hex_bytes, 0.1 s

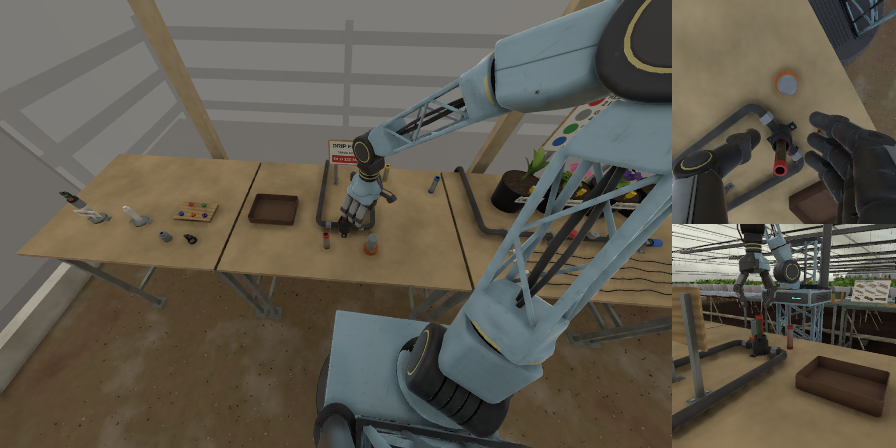R 98 632 508, 0 100 0, -69 0 -72, 62, tips 0 -44 176, 30 41 178, 0 42 178, -30 41 178. Camera 817, 0 81 59, 100 0 0

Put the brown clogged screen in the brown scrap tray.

7748018147FC8048DB96C800800800800800800800800800800800800
